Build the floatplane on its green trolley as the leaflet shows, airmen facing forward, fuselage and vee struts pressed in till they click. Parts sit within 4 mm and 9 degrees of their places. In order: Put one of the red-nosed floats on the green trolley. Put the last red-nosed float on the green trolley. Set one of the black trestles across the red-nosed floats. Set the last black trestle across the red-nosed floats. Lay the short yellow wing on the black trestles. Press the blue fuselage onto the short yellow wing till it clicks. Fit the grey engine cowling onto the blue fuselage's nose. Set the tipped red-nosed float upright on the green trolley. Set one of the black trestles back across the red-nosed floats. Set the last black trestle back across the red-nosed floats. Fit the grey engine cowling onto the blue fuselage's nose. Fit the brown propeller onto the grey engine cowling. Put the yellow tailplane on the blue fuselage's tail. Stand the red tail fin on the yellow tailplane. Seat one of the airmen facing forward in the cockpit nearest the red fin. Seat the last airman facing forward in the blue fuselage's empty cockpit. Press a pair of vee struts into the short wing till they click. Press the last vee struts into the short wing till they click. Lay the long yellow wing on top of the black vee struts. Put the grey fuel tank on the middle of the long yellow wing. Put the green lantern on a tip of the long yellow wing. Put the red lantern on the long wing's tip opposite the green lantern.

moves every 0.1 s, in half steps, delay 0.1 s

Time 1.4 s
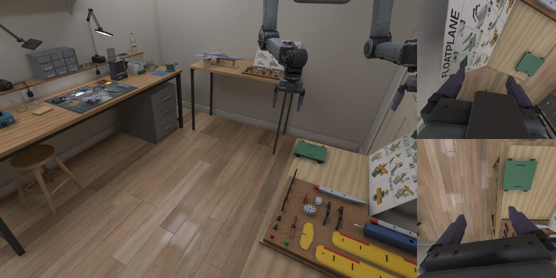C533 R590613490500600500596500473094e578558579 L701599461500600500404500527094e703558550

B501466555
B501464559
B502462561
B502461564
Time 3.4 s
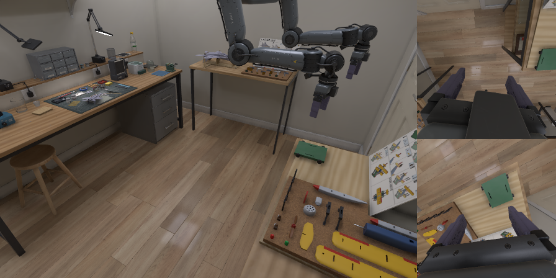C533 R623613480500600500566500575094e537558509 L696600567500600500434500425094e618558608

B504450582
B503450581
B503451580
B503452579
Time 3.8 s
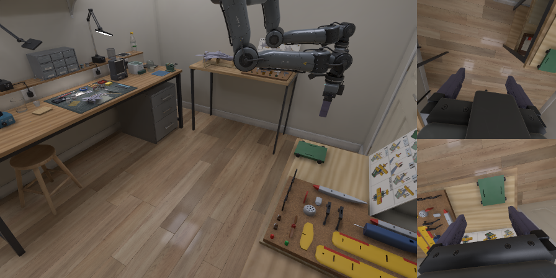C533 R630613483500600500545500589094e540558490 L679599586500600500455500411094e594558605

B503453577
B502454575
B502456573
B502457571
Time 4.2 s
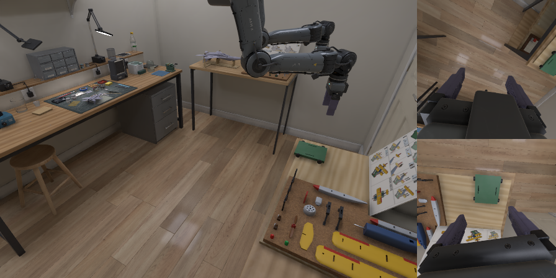C533 R637613489500600500519500598094e549558469 L656600601500600500481500402094e566558595

B502459568
B502461564
B502462562
B502464559
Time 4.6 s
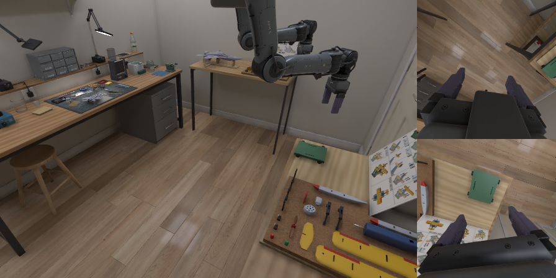C533 R640613493500600500501500600094e557558459 L639600607500600500499500400094e554558587

B502466555
B501468551
B501470548
B501473545
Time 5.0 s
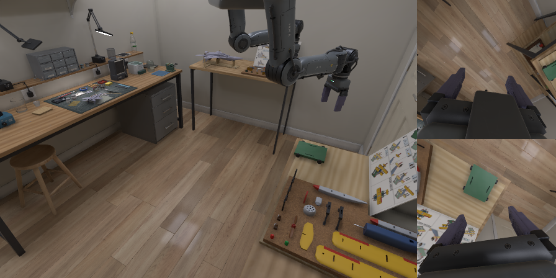C533 R643613498500600500483500599094e567558450 L622599610500600500517500401094e542558575

B500476541
B500478536
B500481531
B501483528
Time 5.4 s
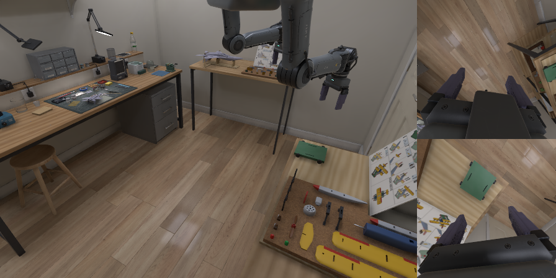C533 R644613502500600500470500595094e576558444 L608600610500600500530500405094e533558563

B500486524
B500488519
B500491514
B500494510
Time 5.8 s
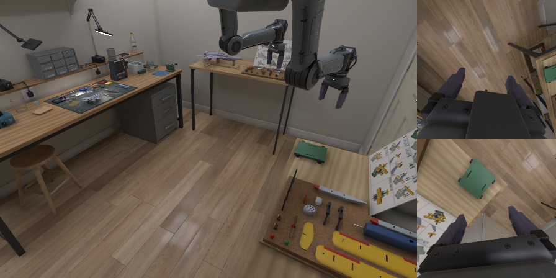C533 R645613505500600500464500593094e580558442 L602600610500600500536500407094e530558559

B500497505
hold
hold
hold
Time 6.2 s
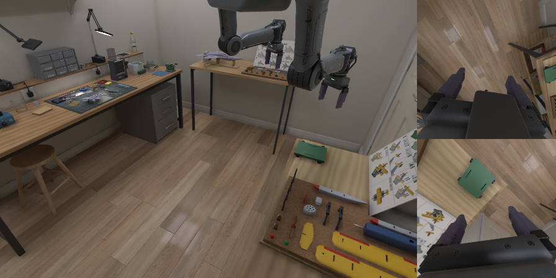C533 R645613505500600500462500592094e581558441 L600600609500600500538500408094e529558558

hold
R497506487500492500460
R496514473500482500460
R492524453500468500460
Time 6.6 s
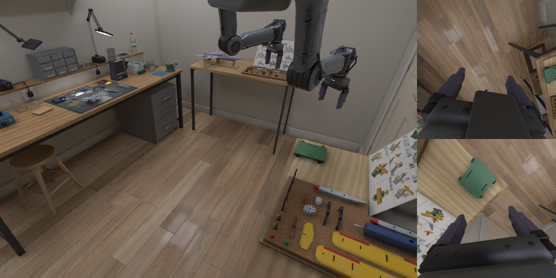C533 R645614502500600500456500590094e580558439 L600600610500600500538500408094e529558558

R489532438500456500500
R488540422500448500460
R485546414500442500466
R484546411500440500500
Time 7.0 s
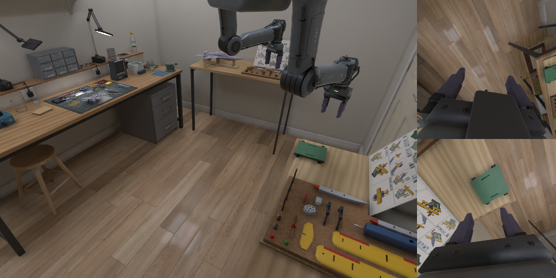C533 R642622489500600500429500570054e574560433 L600600610500600500538500408094e529558558

R484546411500438500500
R486544412500438500500
R484546411500440500500
R484546411500440500500
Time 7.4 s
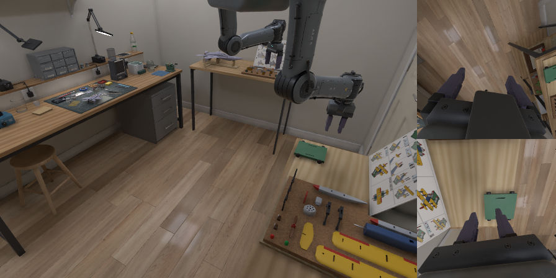C533 R639632469500600500404500529040e567561422 L600599610500600500538500408094e529558558

R484546411500440500500
R485546410500440500500
R484546411500438500500
R486546412500438500500
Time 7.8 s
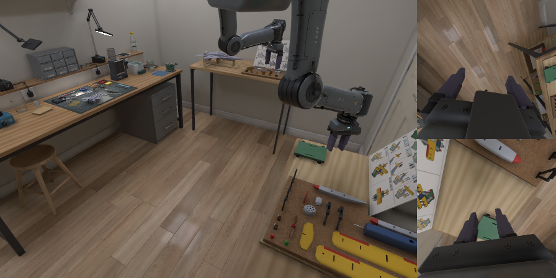C533 R635642449500600500401500483040e566559408 L600600610500600500538500408094e529558558

R486546412500440500500
R484546411500440500500
R484544411500440500500
R486542417500442500500
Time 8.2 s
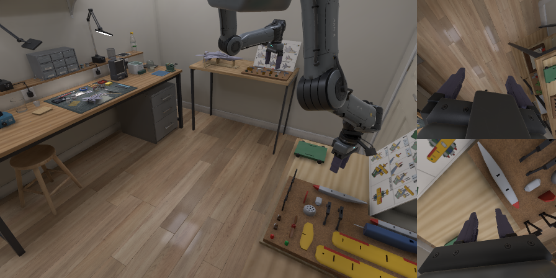C533 R631654427500600500424500435040e573550385 L600600609500600500538500408094e529558558

R488538427500448500500
R490532444500462500500
R493528461500474500500
R497522480500486500500
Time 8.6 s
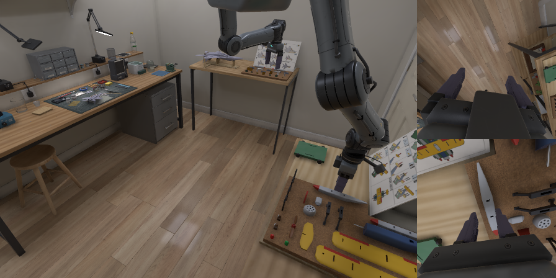C533 R629661414500600500446500416040e577546379 L600600609500600500538500408094e529558558

R499514493500494500500
R500508500
hold
hold
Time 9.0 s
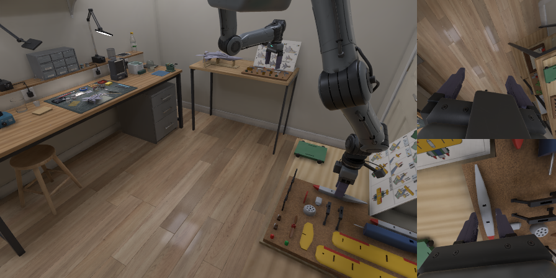C533 R629664412500600500450500413040e579546379 L600600609500600500538500408094e529558558

hold
R500516500
R499532502
R499530502
R500520500
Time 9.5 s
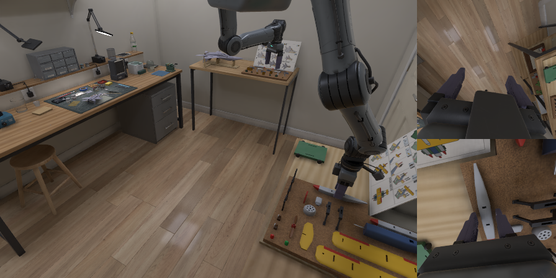C533 R629667413500600500450500413040e580547381 L600600609500600500538500408094e529558558

R501510498
hold
hold
R500500500501500498460
